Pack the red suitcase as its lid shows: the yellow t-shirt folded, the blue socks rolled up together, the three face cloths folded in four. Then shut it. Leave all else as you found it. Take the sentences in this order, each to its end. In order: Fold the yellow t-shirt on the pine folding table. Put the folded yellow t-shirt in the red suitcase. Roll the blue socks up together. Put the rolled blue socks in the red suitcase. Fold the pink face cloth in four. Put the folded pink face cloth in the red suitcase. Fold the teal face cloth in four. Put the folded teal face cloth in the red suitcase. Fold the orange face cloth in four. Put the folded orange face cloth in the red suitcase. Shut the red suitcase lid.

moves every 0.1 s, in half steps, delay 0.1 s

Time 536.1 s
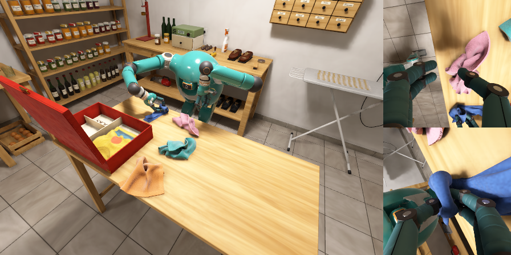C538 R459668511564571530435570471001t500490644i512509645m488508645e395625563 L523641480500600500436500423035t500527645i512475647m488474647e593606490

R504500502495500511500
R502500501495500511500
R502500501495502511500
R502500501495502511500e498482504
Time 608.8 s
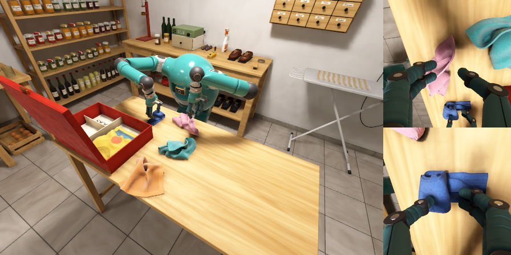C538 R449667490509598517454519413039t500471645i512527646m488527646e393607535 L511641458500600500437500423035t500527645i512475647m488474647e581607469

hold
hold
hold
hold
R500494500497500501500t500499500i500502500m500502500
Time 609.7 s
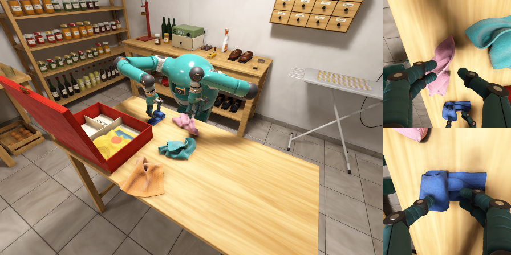C538 R450665491507599513454515413041t500470645i512529646m488529646e393606535 L511641458500600500437500423035t500527645i512475647m488474647e581607468

R504490506491500505500
R504494506491500505500
R505494509491502505500
R507496510491502505500
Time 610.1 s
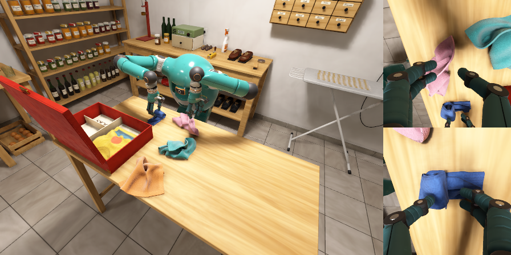C538 R451663492504600507453508412041t500470645i512529646m488529646e392603536 L511641458500600500437500423035t500527645i512475647m488474647e581607468

R506498511493502506500
R506500511494502504500
R506498511492504503500
R508498512491504505500
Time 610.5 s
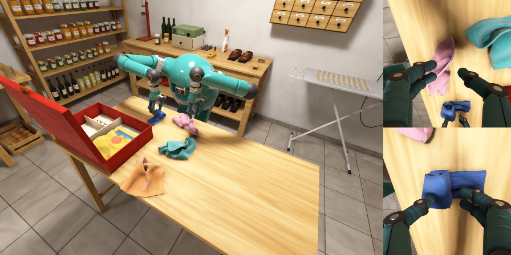C538 R452662494500600501452501412041t500470645i512529646m488529646e392601538 L511641458500600500437500423035t500527645i512475647m488474647e581607468

R508498512491502505500
R509500513493504506500
R508502515493504506500
R510502516493504506500
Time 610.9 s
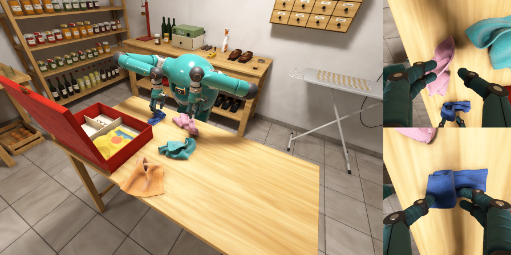C538 R454662497497600495449494414041t500470645i512529646m488529646e392599538 L511641458500600500437500423035t500527645i512475647m488474647e581607468

R510502516494504504500
R510502516494504504500
R510502516491506505500
R509504513494504504500
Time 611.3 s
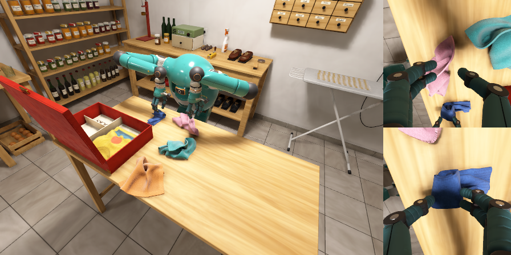C538 R456662500493599489447487416041t500470645i512529646m488529646e393598538 L511641458500600500437500423035t500527645i512475647m488474647e581607468

R507508510496504503500
R504512506497502501500
R502514505
R501510503
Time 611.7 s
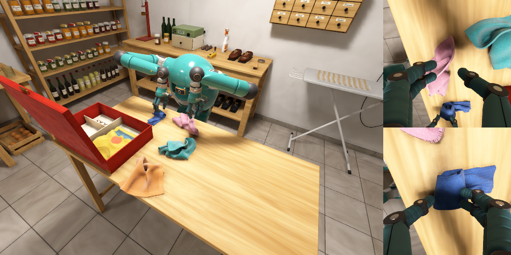C538 R457664502491599486445484418041t500470645i512529646m488529646e394597538 L511641458500600500437500423035t500527645i512475647m488474647e581607468

hold
hold
hold
R502496501500502500500
R504492502501504503500
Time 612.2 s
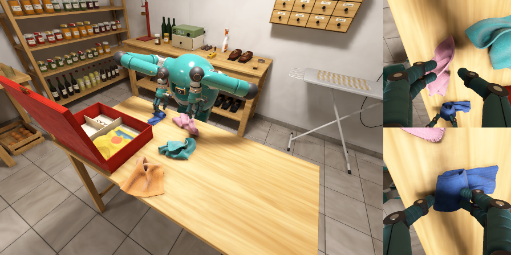C538 R457665502491599486445484418041t500470645i512529646m488529646e394598538 L511641458500600500437500423035t500527645i512475647m488474647e581607468

R505492504501504503500e510486498
R506494505500504500500
R506498507
R507504510500502500500
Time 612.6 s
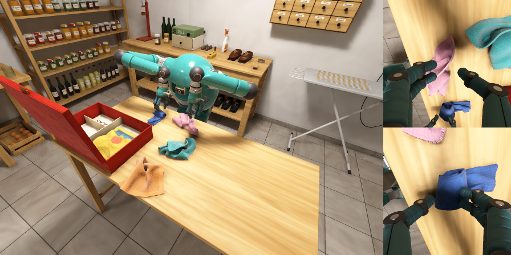C538 R458663503490599487443484419041t500470645i512529646m488529646e395596537 L511641458500600500437500423035t500527645i512475647m488474647e581606468

R504510506
R501512503
R500514500
R500514500
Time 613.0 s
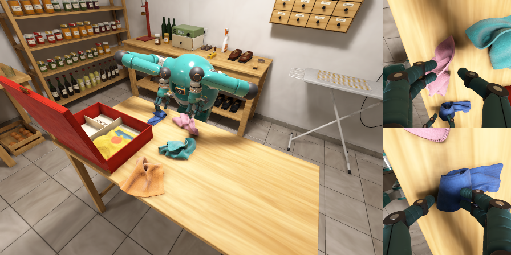C538 R459665504490599487443484420041t500470645i512529646m488529646e395596537 L511641458500600500437500423035t500527645i512475647m488474647e581606468

R500514500
R500514500
R500516500
R500518500
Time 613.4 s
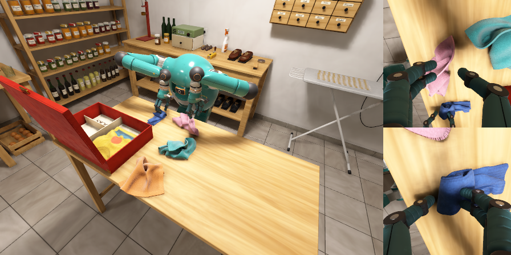C538 R459668504490599487443483420041t500470645i512529646m488529646e395598536 L511641458500600500437500423035t500527645i512475647m488474647e581606468

R500514500
R500510500
R500506500
hold
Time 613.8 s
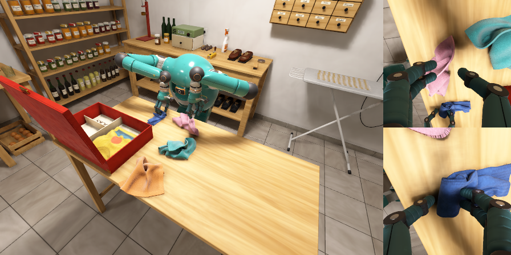C538 R459671504490599487443483420042t500470645i512529646m488529646e395600535 L511641458500600500437500423035t500527645i512475647m488474647e581606468

hold
Rm500500501
Ri500499501
R500502500499500502500t500504500i500495500m500495500
R500502500496500503500
R498504499496500503500t500504501i500495500m500494500
R498504499496500503500t500504500i500495500m500495500
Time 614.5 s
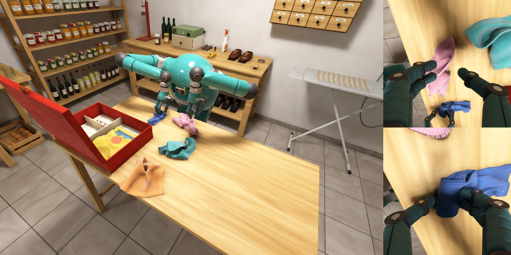C538 R459671504489598485443481420036t500473645i512527646m488526647e396599535 L511641458500600500437500423035t500527645i512475647m488474647e581606468

R496502498496500505500t500504500i500495500m500495500
R497502496494500504500t500505500i500495500m500495500
R497502496494500504500t500505500i500495500m500495500
R495502496493500506500t500505500i500495500m500495500
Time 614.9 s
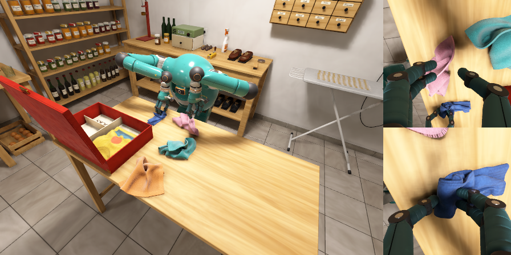C538 R458671503486597481443477421027t500478645i512522646m488521647e396599535 L511641458500600500437500423035t500527645i512475647m488474647e581606468

R495502496493500506500t500505500i500495500m500494500
R495502496493500506500t500505500i500495500m500494500
R497502496493500506500t500505500i500495500m500494500
R497502496495500506500t500505500i500495500m500494499
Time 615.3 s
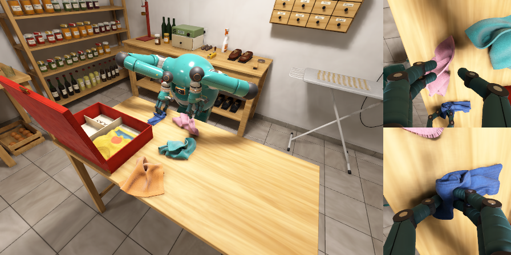C538 R458671502483596476444471422016t500484645i512517646m488516647e397598534 L511641458500600500437500423035t500527645i512475647m488474647e581606468

R497502496496500505500t500505500i500495500m500493499
R497502496t500506500i500495500
R496502498497500501500t500506500i500495500m500494500
Rt500502499i500494500m500494500
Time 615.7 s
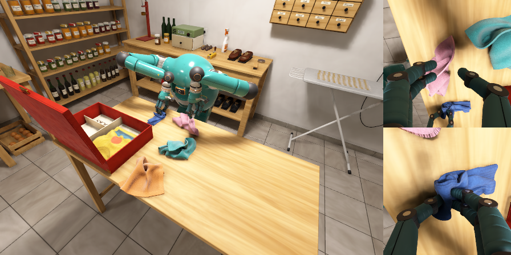C538 R457671502480594473445466423008t500487646i512513647m488511647e399597534 L511641458500600500437500423035t500527645i512475647m488474647e581606468

R498502499i500493499m500493499
Ri500493499m500491498
Ri500493499m500491498
Ri500493499m500497499
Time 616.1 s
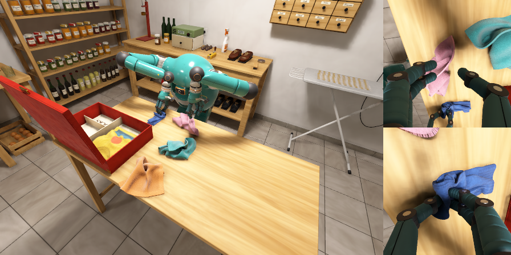C538 R457671501480594472446465424006t500485647i512509648m488508648e398597534 L511641458500600500437500423035t500527645i512475647m488474647e581606468

Rt500506498i500496498m500495498
Rt500512495i500492496m500490495
Rt500517492i500488494m500486493
Rt500519492i500487494m500485493
Rt500518492
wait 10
R500502500503500499500
R500498500504500497500
R500496500506500496500
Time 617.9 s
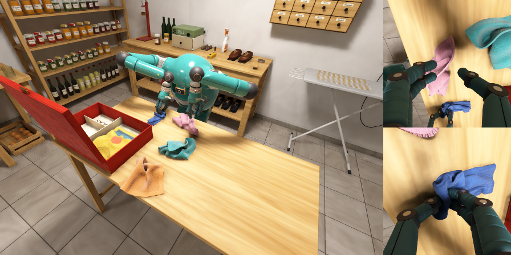C538 R457671501480594473445466423003t500487646i512507647m488507647e398597534 L511641458500600500437500423035t500527645i512475647m488474647e581606468

R500494500506498496500
R500494500507498494500e494492508
R499494497505498494500
R499494497506500496500
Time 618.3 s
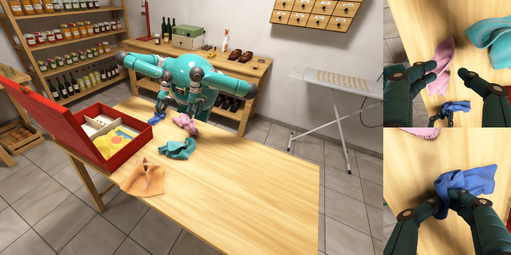C538 R457670501483596477445472421003t500487646i512507647m488507647e397597535 L511641458500600500437500423035t500527645i512475647m488474647e581607468

R501494498506500496500
R501494498506498496500
R497494496506498496500
R497496496507500494500
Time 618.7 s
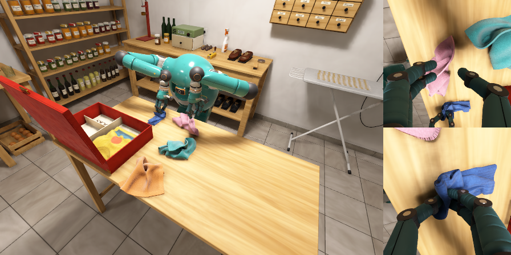C538 R457668501486597481445476420003t500487646i512507647m488507647e396597536 L511641458500600500437500423035t500527645i512475647m488474647e581607468

R498496495505500494500
R498496495506500496500
R496494494506500496500
R498496495506498496500
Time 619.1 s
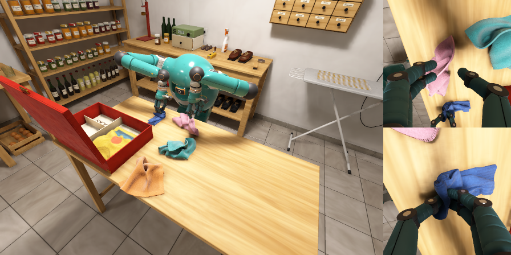C538 R456667500489598485445482419003t500487646i512507647m488507647e395597537 L511641458500600500437500423035t500527645i512475647m488474647e581607468

R496496494506498496500
R498498495506500496500
R498498495506500496500
R498498495506498496500
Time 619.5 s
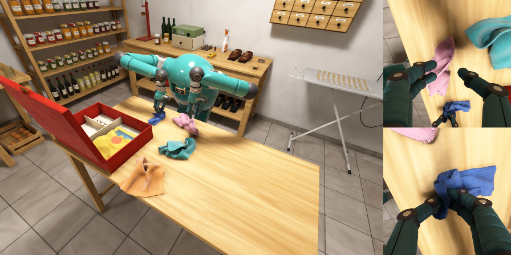C538 R456667499492599490445487418002t500487646i512507647m488507647e394598537 L511641458500600500437500423035t500527645i512475647m488474647e581607468

R498498495507498494500
R495498496504500495500
R495498496504500495500
R498498495506498496500
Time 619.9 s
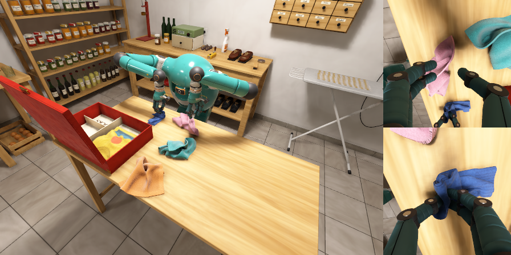C538 R455666498496600494445493417002t500487646i512507647m488507647e393600537 L511641458500600500437500423035t500527645i512475647m488474647e581607468

R498498495506498496500
R498498495506500496500
R497498496506500496500
R498498495506498496500
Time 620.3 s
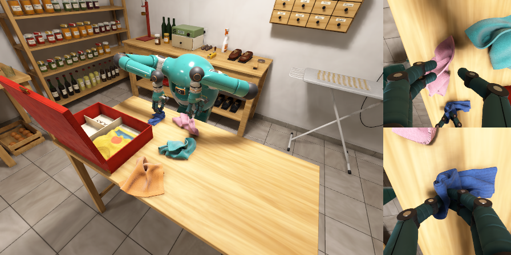C538 R455666497499600499445498416002t500487646i512507647m488506647e393601537 L511641458500600500437500423035t500527645i512475647m488474647e581607468

R498498495507498494500
R498498495507500494500
R498500495506500496500
R496500494506498496500
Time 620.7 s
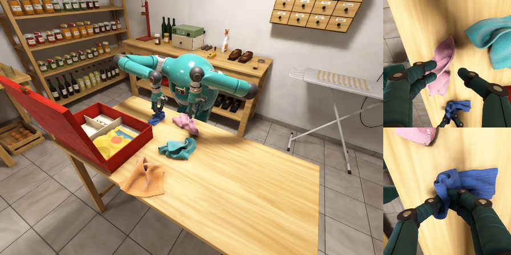C538 R454665496502600504446504416002t500487646i512507647m488506647e392602537 L511641458500600500437500423035t500527645i512475647m488474647e581607468

R495500496506498496500
R497500496506500496500
R498500495506500496500
R499498493506498496500
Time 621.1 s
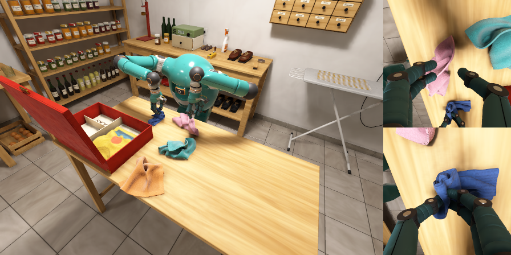C538 R454666495505600508447510416002t500487646i512507647m488506647e392604536 L511641458500600500437500423035t500527645i512475647m488474647e581607468

R498498495506498496500
R496500494506500496500
R496502494506500496500
R498500495506498496500
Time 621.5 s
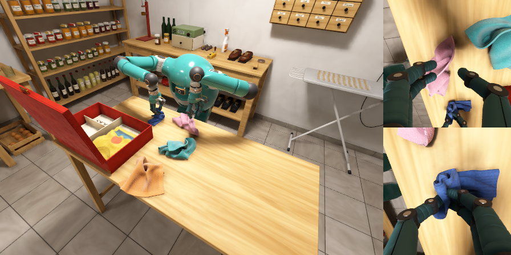C538 R453665494507599513448515416002t500487646i512507647m488506647e393605535 L511641458500600500437500423035t500527645i512475647m488474647e581607468

R498500495506498496500
R496500494506498496500
R498502495506500496500
R498502495506500496500
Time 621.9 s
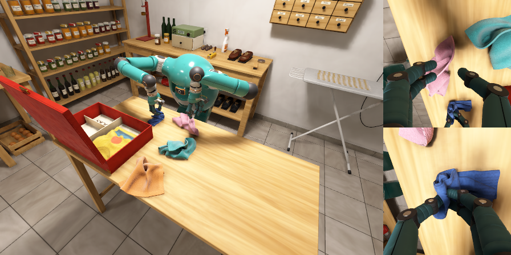C538 R453665493510598518449520416002t500487646i512507647m488506647e393606535 L511641458500600500437500423035t500527645i512475647m488474647e581607468

R496502494506498496500
R496500494506498496500
R498502495506500496500
R498502495506500496500
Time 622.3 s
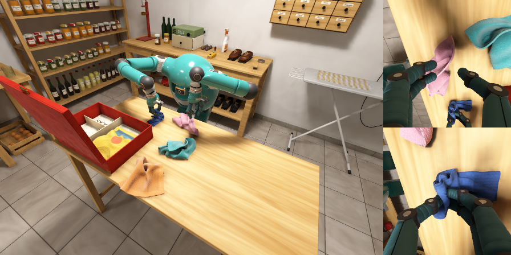C538 R452666492513597522451526417002t500487646i512506647m488506647e394608534 L511641458500600500437500423035t500527645i512475647m488474647e581607468

R496502494506498496500
R498502495506498496500
R498502495506498496500
R499500493506500496500
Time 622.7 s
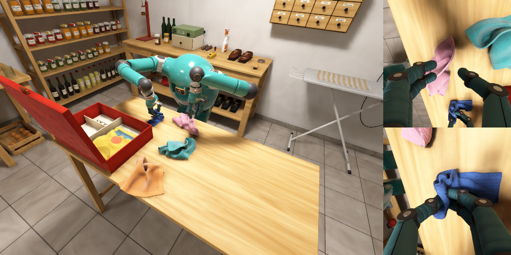C538 R452666491515595527452531418002t500487646i512506646m488506647e395610532 L511641458500600500437500423035t500527645i512475647m488474647e581607468

R497500492506500496500
R496502494506498496500
R497502496506498496500
R498502495506498496500
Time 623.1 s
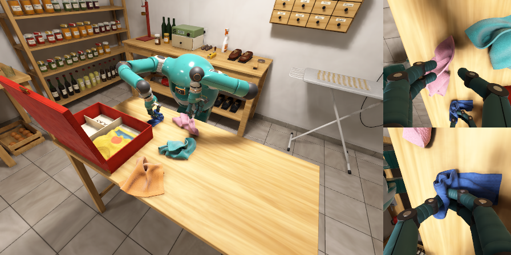C538 R451666489518593532454537419002t500487646i512506646m488506647e397612531 L511641458500600500437500423035t500527645i512475647m488474647e581607468

R498502495506498496500e510498493
R498502495506498496500
R498502495506500496500
R498504495506500496500
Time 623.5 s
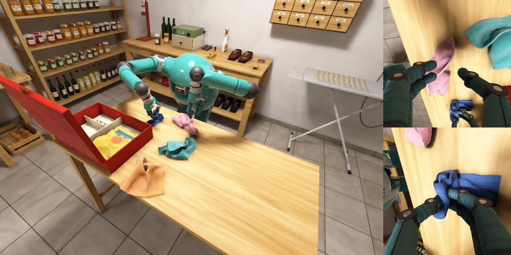C538 R451667488520591537456542421002t500487646i512506646m488506647e399612529 L511641458500600500437500423035t500527645i512475647m488474647e581606468

R496502494506498496500
R498502495506498496500
R498502495506498496500
R498502495505498498500
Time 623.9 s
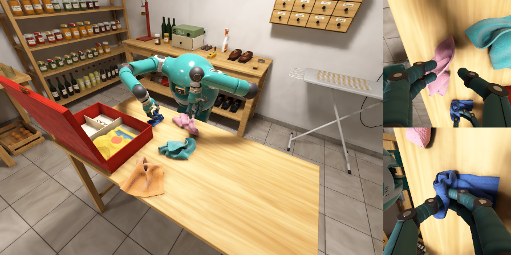C538 R450667487522589541458546422001t500487646i512506646m488506647e400614528 L511641458500600500437500423035t500527645i512475647m488474647e581606468

R498504495505500498500
R497504496505500498500
R498502499504498497500
hold
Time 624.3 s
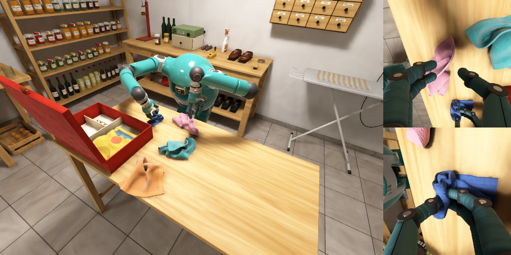C538 R450668487523587544459550424001t500487646i512506646m488506647e402615527 L511641458500600500437500423035t500527645i512475647m488474647e581606468

hold
hold
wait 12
R500498500499500502500t500516492i500490495m500487494
R500496500496500503500t500507496i500499498m500497497
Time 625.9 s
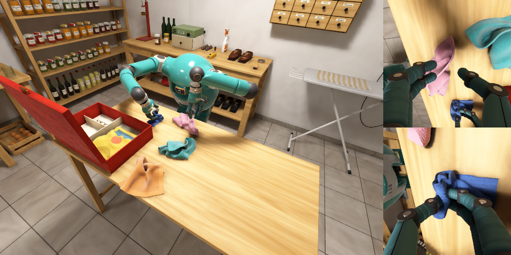C538 R450667487523587544460550423001t500487646i512506646m488506647e402615527 L511641458500600500437500423035t500527645i512475647m488474647e581606468

R499498497494500504500t500493499i500513500m500513499
R496500494491500505500t500485500i500520501m500520500
R495500491489500504500t500484500i500520500m500521500
R495500491489500506500i500511500m500513500
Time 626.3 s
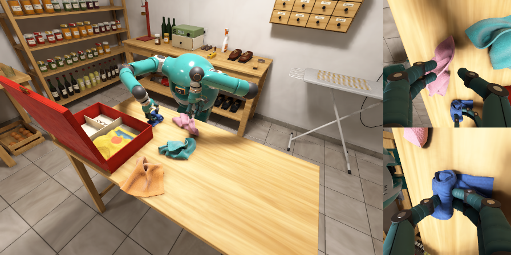C538 R449667485520590539458544420031t500475646i512523647m488523647e401614528 L511641458500600500437500423035t500527645i512475647m488474647e581606468

R495500491489500506500t500497500m500505500
R495500491489500506500
R495500491488500508500m500499500
R495498491488500508500
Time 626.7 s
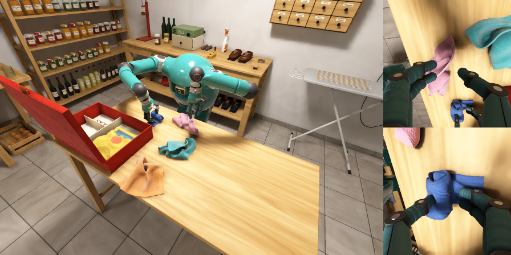C538 R448667483517593532457536417039t500472645i512527646m488528647e400612529 L511641458500600500437500423035t500527645i512475647m488474647e581606468

R495498491488500508500
R494498493489500506500
R494498493489500506500
R497498492489500506500
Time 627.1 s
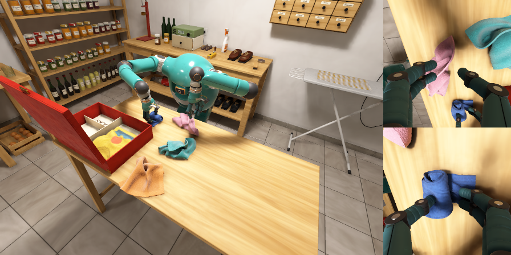C538 R447667481511597522455525414038t500472645i512527646m488527647e398610530 L511641458500600500437500423035t500527645i512475647m488474647e581606468

R498498495491500505500
R498498495494500504500
hold
hold
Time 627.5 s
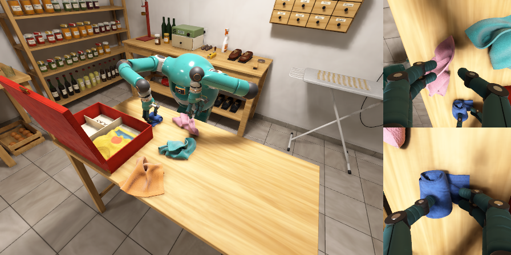C538 R446667480509598517454519413038t500472645i512527646m488527647e398609531 L511641458500600500437500423035t500527645i512475647m488474647e581606468

hold
R499496502497500501500t500497500i500503500m500503500
R499488502495500502500
R500482500492500503500
R500480500492500503500
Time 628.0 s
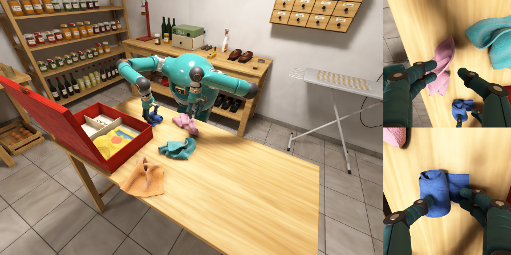C538 R446664480507599514454516413043t500469646i512530646m488530647e397607531 L511641458500600500437500423035t500527645i512475647m488474647e581606468

R502482501493500506500
R502486501493500506500
R501490503491500505500
R500494504492502503500e493486510
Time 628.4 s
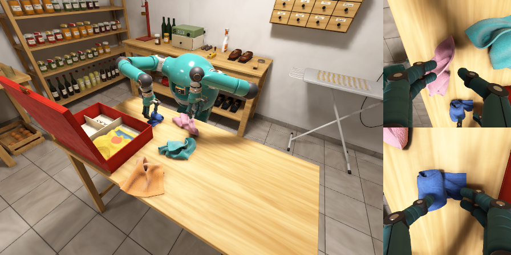C538 R447662480504599509454510412044t500469646i512530646m488530647e397605532 L511641458500600500437500423035t500527645i512475647m488474647e581606468

R502496505492502503500
R505496509491500505500
R506496511491500505500
R507498514493502506500
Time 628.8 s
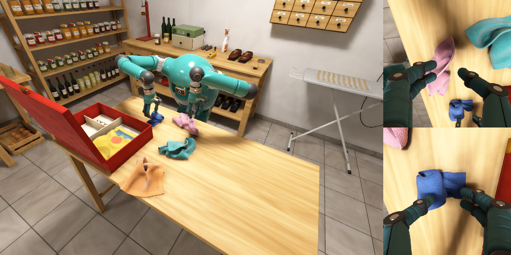C538 R447660482501600502453503412044t500469646i512530646m488530647e396602534 L511641458500600500437500423035t500527645i512475647m488474647e581607468

R507500514493502506500
R508500515491502505500
R508500515492500503500
R508500517492500503500
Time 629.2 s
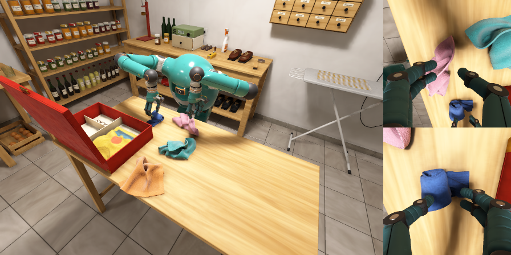C538 R449660485498600496452496412044t500469646i512530646m488530647e394600536 L511641458500600500437500423035t500527645i512475647m488474647e581607468

R509500518491500505500
R510500520493500506500
R510500520493500506500
R509502518491500505500
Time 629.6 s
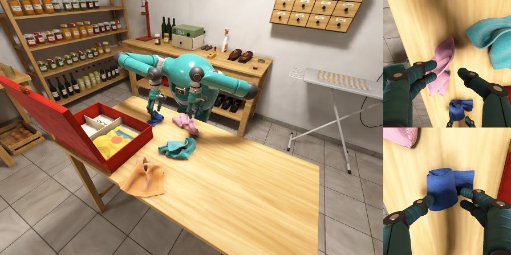C538 R451660488495599490452489413044t500469646i512530646m488530647e393599537 L511641458500600500437500423035t500527645i512475647m488474647e581607468

R508504517494500504500
R505508513496500503500
R505512509
R503514504
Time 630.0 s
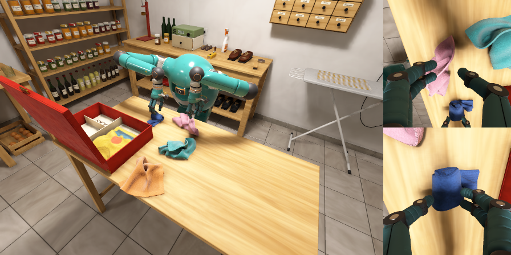C538 R452661492492599486453484413044t500469646i512530646m488530647e393597538 L511641458500600500437500423035t500527645i512475647m488474647e581607468

R502508501
hold
hold
R503498504498502499500e504490502
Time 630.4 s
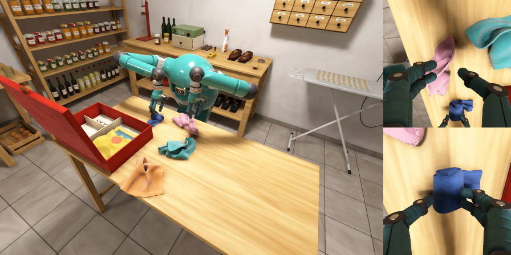C538 R452663492492599486453484413044t500469646i512530646m488530647e393598538 L511641458500600500437500423035t500527645i512475647m488474647e581607468

R506496507
R507498510497502501500
R507502510
R505506509496502503500
